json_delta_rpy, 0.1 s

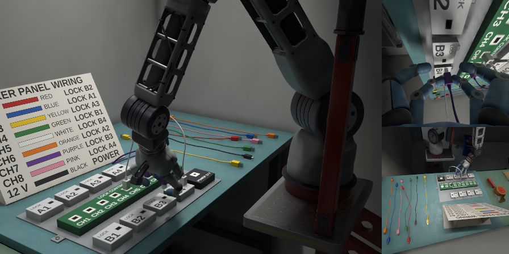R 620 192 62, 19 -49 -85, 98 11 15, 47, tips 18 -31 131, 18 32 130, -18 18 146, -18 -8 142. Base. Camera 50 986 533, 50 -81 -31, -85 -53 1

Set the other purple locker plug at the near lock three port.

{"arm": {"position": {"x": -0.1, "y": -0.1, "z": -1.1}}}
